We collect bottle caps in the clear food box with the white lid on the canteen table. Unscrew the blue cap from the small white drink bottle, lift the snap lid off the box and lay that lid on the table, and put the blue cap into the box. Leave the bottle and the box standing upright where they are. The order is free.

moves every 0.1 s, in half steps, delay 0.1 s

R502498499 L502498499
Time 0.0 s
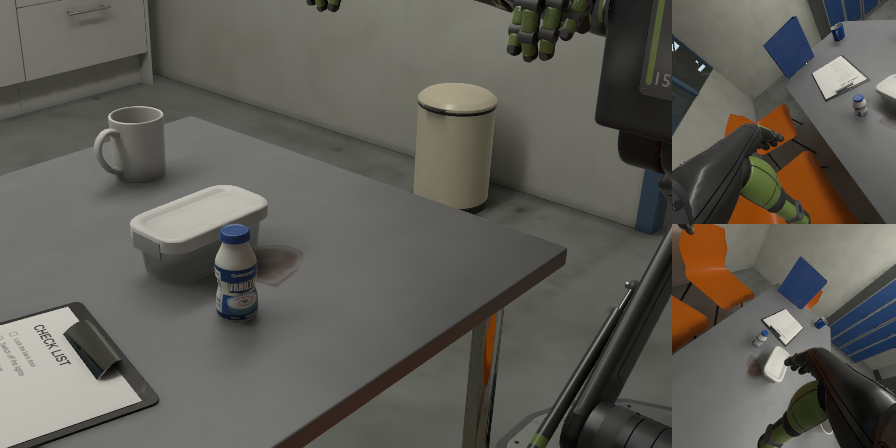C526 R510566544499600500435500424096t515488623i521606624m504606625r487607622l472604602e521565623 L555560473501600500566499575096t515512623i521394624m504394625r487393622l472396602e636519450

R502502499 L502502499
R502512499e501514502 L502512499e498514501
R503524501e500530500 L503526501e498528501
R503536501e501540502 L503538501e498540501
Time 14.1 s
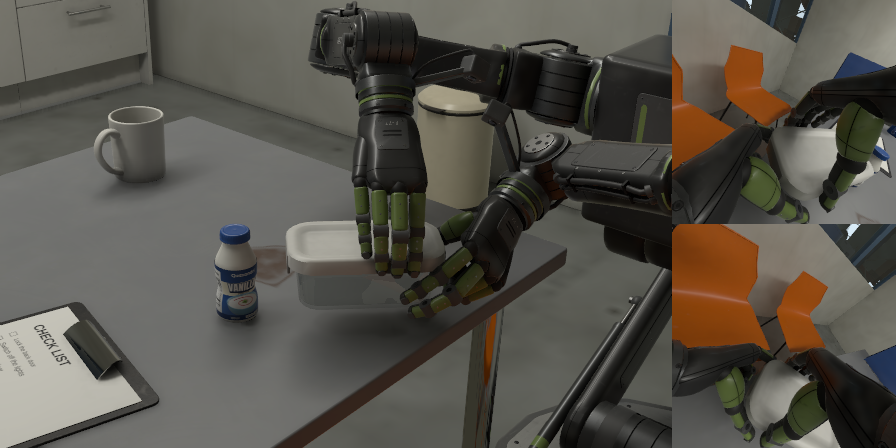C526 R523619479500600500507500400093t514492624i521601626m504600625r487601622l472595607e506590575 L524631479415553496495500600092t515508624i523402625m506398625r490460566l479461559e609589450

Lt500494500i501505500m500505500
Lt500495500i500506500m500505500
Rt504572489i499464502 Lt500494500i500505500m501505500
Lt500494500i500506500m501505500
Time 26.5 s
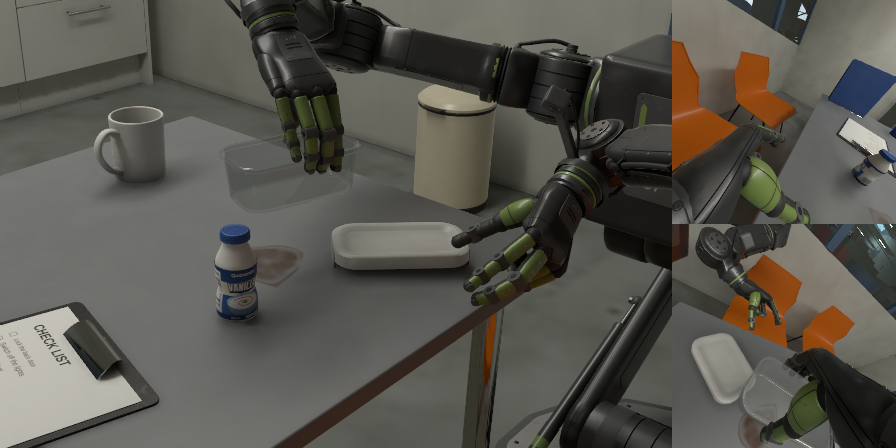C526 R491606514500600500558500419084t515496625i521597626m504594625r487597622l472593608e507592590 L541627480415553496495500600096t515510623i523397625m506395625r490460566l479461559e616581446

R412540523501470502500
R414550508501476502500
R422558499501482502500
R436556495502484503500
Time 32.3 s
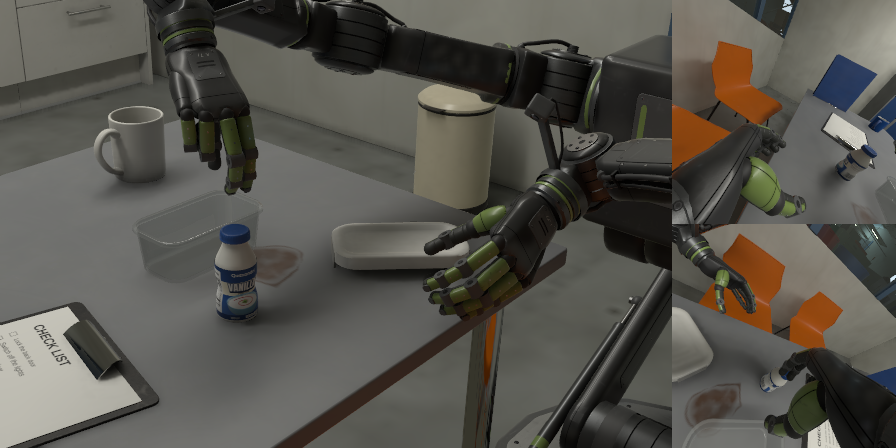C526 R474605493500600500544500410057t515511625i524583626m506583625r490540566l478539560e507585564 L530627478413549508509499600076t515498625i521407625m504407625r488405622l472405607e618583444

R515496429498538501500t500502500i500497500m500497500r500500501 L449498489503520508500
R512498451498536501500t499496500i500501500m500500501r500500501 L450500490503520508500
R508496473500544500500 L448500491503520508500
R503496491499554498500 L447498490503520508500
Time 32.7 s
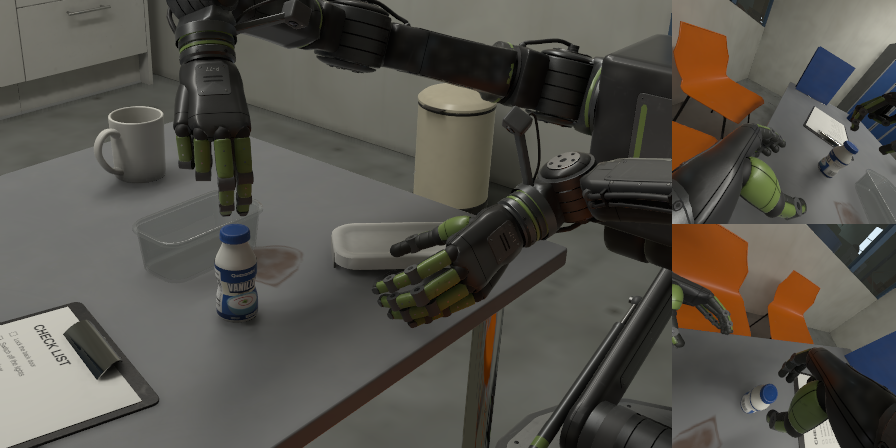C526 R477605480500600501517500401049t515515624i523579625m506579625r490540566l479539559e508583561 L518627477413544523524498597077t515499624i521407625m504407625r488406622l472405607e619587442

R503498501500570500500 L447498490502520506500
R504498502500586500500e504474545 L447498490502520506500
R506496498500596500500 L448498491503520508500
R506496498501600497500 L450500490503520508500
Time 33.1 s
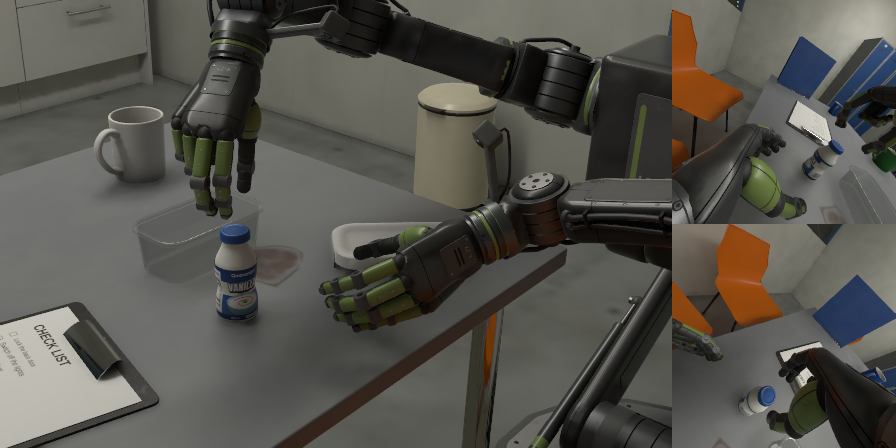C526 R477605480500600500452500412050t515515624i523580625m506579625r490540566l479539559e509578572 L505627475416539538540498591077t515499624i521407625m504407625r488406622l472405607e618592441

R505498497501600497500 L447500490503520508500
R503498498502602499500e520462458 L446500491503520508500
R502498499502600499500 L451498492503518508500e480532513
R503496501502600499500 L457498493502516506500e478540515
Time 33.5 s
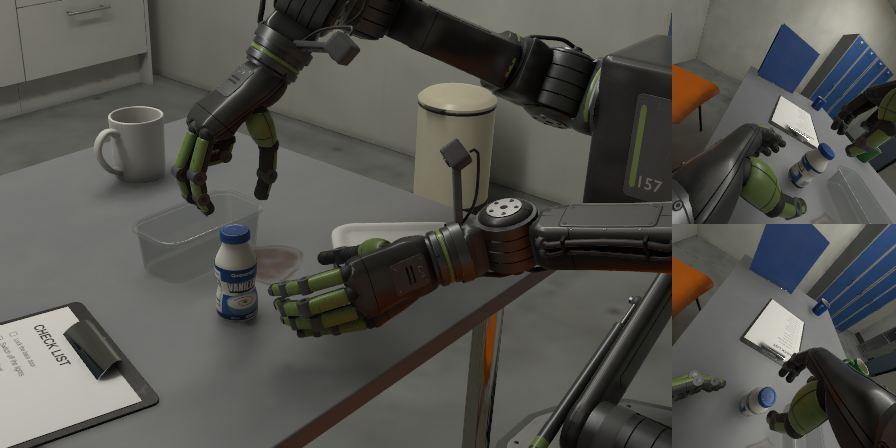C526 R477605479501600500405500469050t515515624i523580625m506579625r490540566l479539559e513571563 L493627473421534551554499584077t515499624i521407625m504407625r488406622l472405607e614598443

R503498501502600499500 L464498493501514504500e480532516
R503498501502602499500 L471498493501510504500
R503500501503590498500 L482498498502506503500
R504498499502572499500 L487496499502504503500
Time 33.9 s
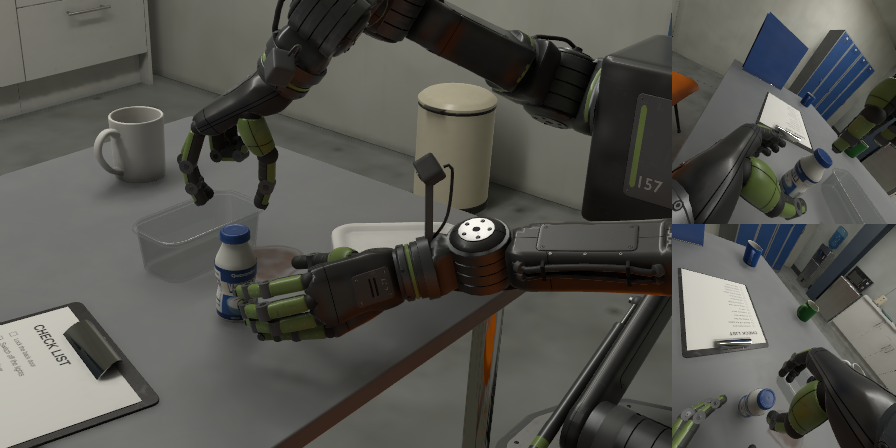C526 R476605479500600499408501540050t515515624i523580625m506579625r490540566l479539559e520569544 L486628472425531558561500580077t515499624i521407625m504407625r488406622l472405607e611603446

R506500501502544499500 Le496512505
hold
R503498501500502500500 L503496501498500501500
hold
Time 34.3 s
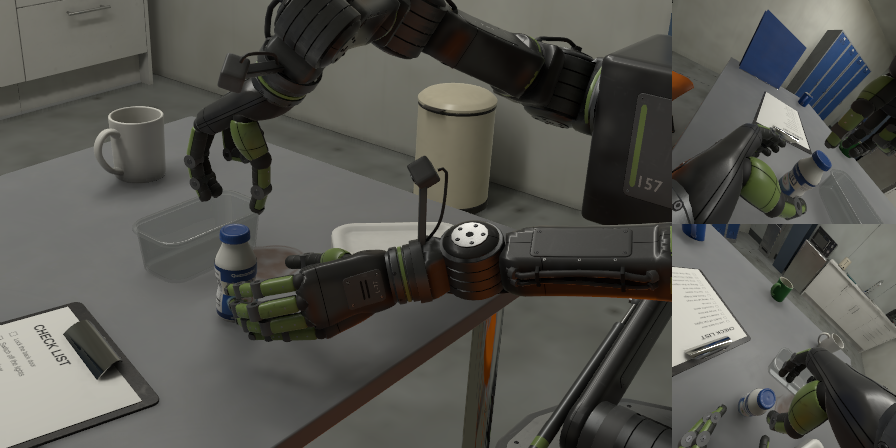C526 R477605479501600500418501557050t515515624i523580625m506579625r490540566l479539559e523570537 L485628472425531559562500579077t515499624i521407625m504407625r488406622l472405607e610604447

Lt500497500i500503500m500502500r500502500l500502501
L493502507503500501500t500495500i500506500m500505500r500505500l500504502
L479506519505500504500t500495500m500505500l500504502e481538522
R503496501e505496497 L469510528504500507500t500495500i500506500m500505500r500505500l500504501e473556535
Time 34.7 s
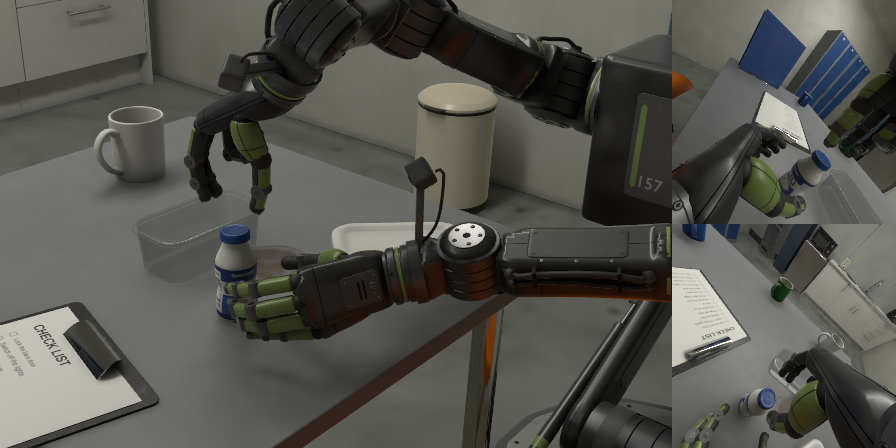C526 R477605479501600500418501557050t515515624i523580625m506579625r490540566l479539559e523570537 L483628474425529559562500579069t516495624i521412625m504411625r488410622l472408608e608607449

L462512530506500508500t499495500i500505500m500505500r500505500l500504501e466556547
L465508531t499495500i500505500m500505500r500505500l500504500e466540550
L470506527t500495500i500505500m500505500r500505500l500501499e471524546
L472502526501498502500t500496500i500505500m500505500r500505500l499498499
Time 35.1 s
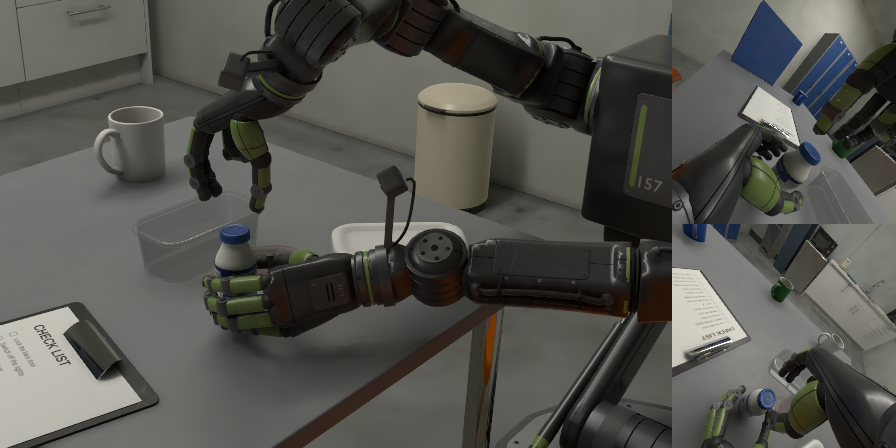C526 R477605479501600500418501557050t515515624i523580625m506579625r490540566l479539559e523569537 L475631480424525560562500578057t515489624i521418625m504417625r488416622l473417611e601616459

L469500526t500496500i500505500m500505500r500505500l499497498
L472498523t500496500i500505500m500505500r500505500l499496498
L477496523500500500500t500496500i500505500m500505500r500505500
L486498514t500496500i500505500m500505500r500505500l499492498
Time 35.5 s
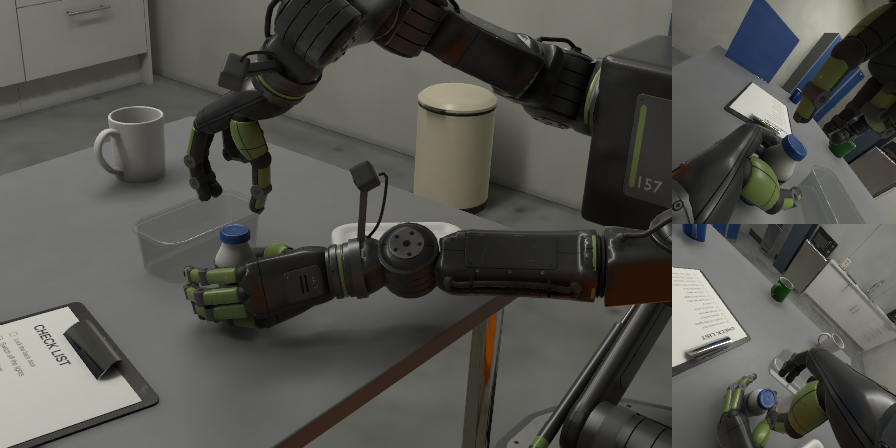C526 R477605479501600500418501557050t515515624i523580625m506579625r490540566l479539559e523569537 L469631484423524560561500579047t515485624i521424625m504423625r488422622l473418611e597616467

Lt500496500i500505500m500505500r500505500
Lt500496500i500505500m500505500r500505500
Lt500496500i500505500m500505500r500505500
Lt500496500i500505500m500505500r500505500
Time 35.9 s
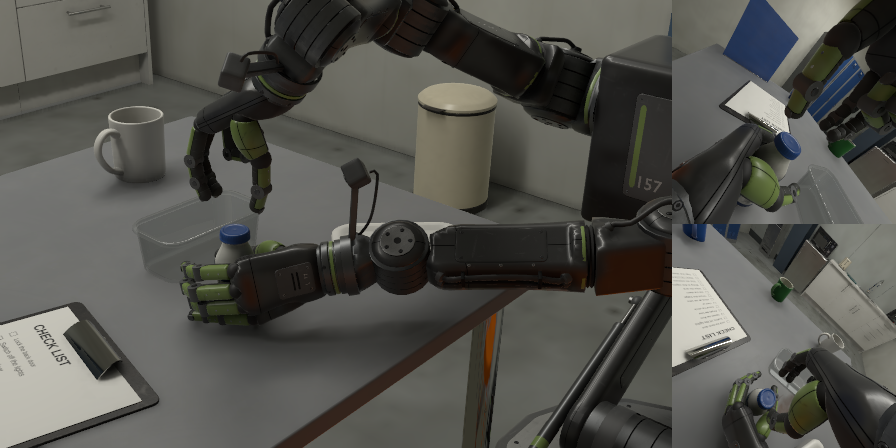C526 R477605479501600500418501557050t515515624i523580625m506579625r490540566l479539559e523569537 L467631486424524560561500579034t515480624i521431625m504430625r488429622l472410609e594614471

Lt500496500i500505500m500505500r500505500
Lt500496500i500505500m500505500r500505500
Lt500496500i500505500m500505500r500505500
R503502501500506500500 Lt500496500i500505500m500505500r500505500
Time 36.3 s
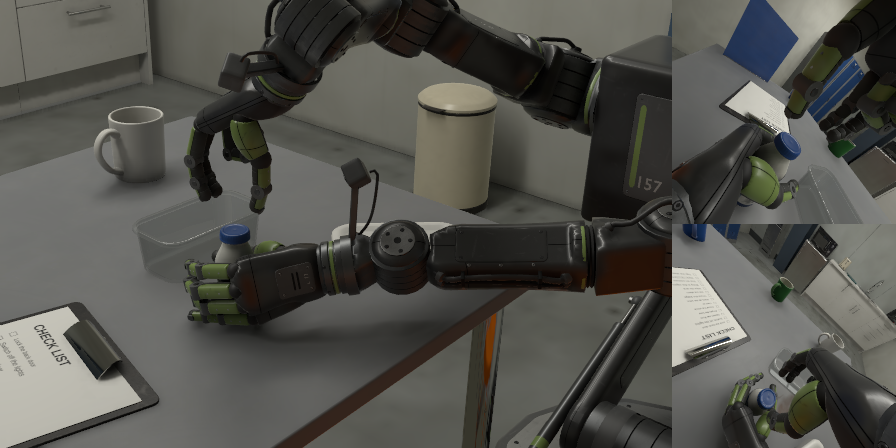C526 R477605479501600500418501557050t515515624i523580625m506579625r490540566l479539559e523569537 L467631486423524560561500579023t515475624i521437625m504437626r488436622l472410609e594614471

R503506501501512502500 L503498501t500496500i500505500m500505500r500505500
R504512499501518502500 Lt500496500i500505500m500505500r500505500
R504516499500524500500 Lt500496500i500505500m500506500r500506500
R503518501500526500500 Lt500496500i500505500m500506500r500506500
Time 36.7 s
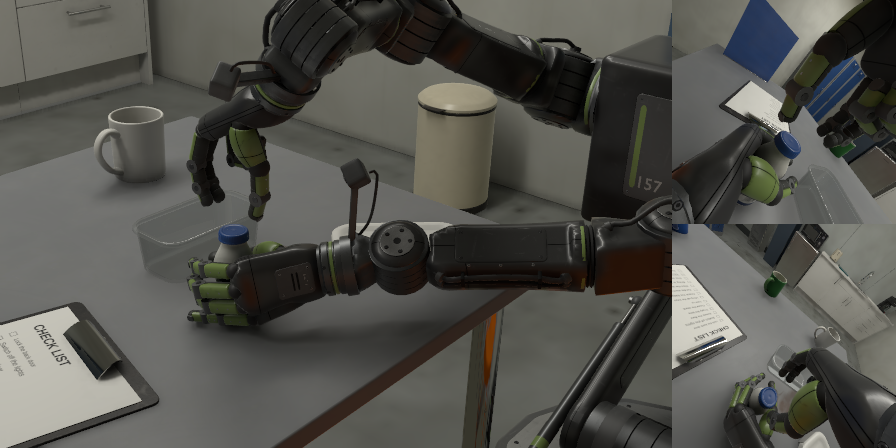C526 R477608479500600500426500567050t515515624i523580625m506579625r490540566l479539559e524572533 L467631486423524560561500579012t515471624i521443626m504443626r488442622l472410609e594614471

R502518499501524502500 Lt500501500i501500500m500506500r500506500
R503516501501520502500 Lt501485496i500509497m500504498r500506500
R503514501500512500500 Lt504462482i499521490m500508494l500502500
R504514502500506500500 Lt508448465i497531482m501513491l500503501
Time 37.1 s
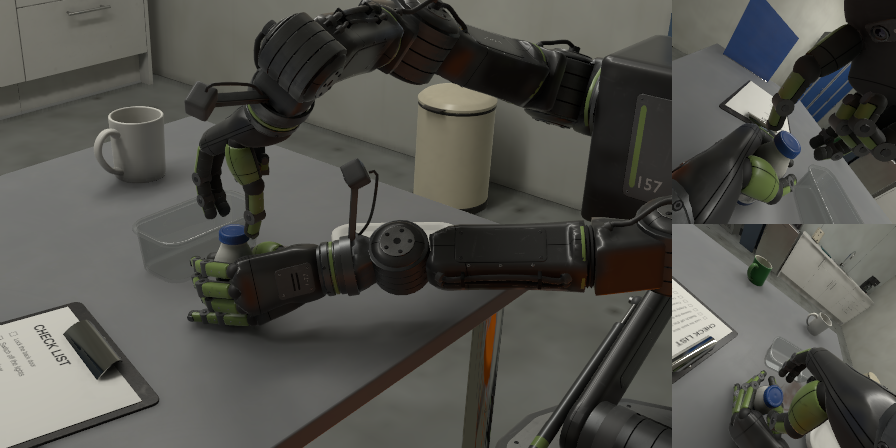C526 R477612479500600500436500577050t515515624i523580625m506579625r490540566l479539559e526576528 L467631486423524560561500579000t516461621i520448624m504451623r488449622l472411609e594614471

R503516501 Li499529481m501511493l500503501
R503512501 Lt508460472i500529482m501508495l500503501
Lt508462473i498529481r501509495l501501500
Li498529482r501510495
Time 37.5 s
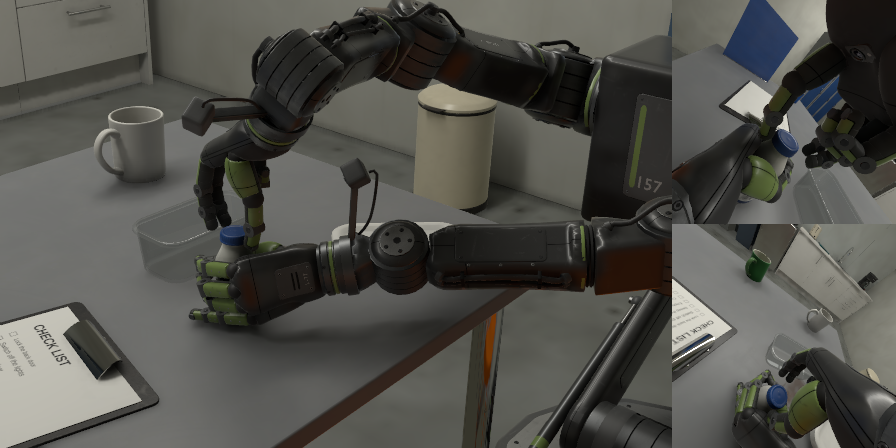C526 R477615479500600500437500578050t515515624i523580625m506579625r490540566l479539559e525577529 L467631486424524560561500579000t515456619i521450623m505455620r488452621l472414610e594614471

Lr501507496l501500500
Li498529481r500500501l500501500
Lr500497502
R503498501t500503500i500498500m500497500 Lr500499501
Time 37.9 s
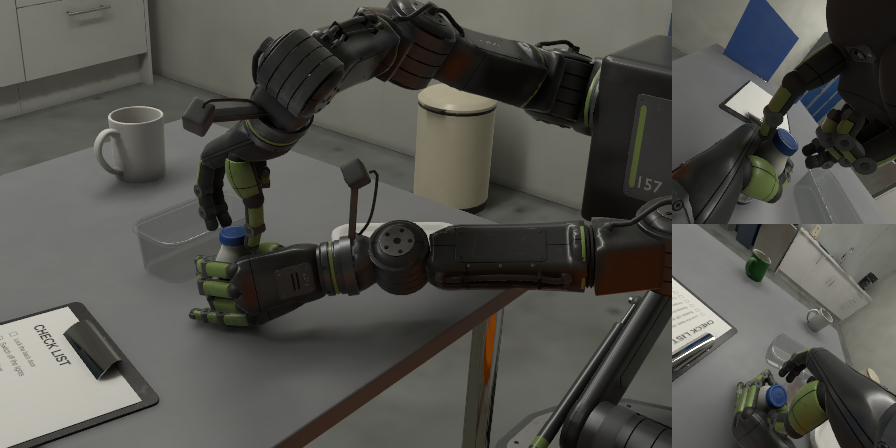C526 R477615479500600500437500578050t515515624i523580625m506579625r490540566l479539559e525577529 L467631486423524560561500579000t516456619i521450623m505456620r488455620l473415610e594614471

R503498498t500505500i500495500m500495500
R504498492t500505500m500495500 Lt507462473r501503498l500501500
R504496492t500504500i500496500m500495500
Rt500504500i500496500m500495500 Lr501504498
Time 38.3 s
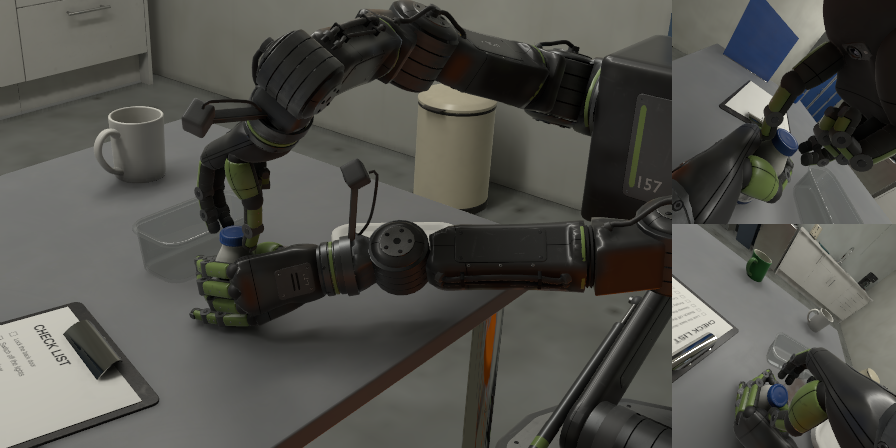C526 R477615478500600500437500578041t515519624i523575625m506574625r490540566l479539559e526577528 L467631486423524560561500579000t516456619i521450623m505455620r488454620l473416610e594614471

Ri500496500m500495500
Rt500504500i500496500m500495500
Rt500504500i500496500m500495500
Rt500499500i500496500m500495500
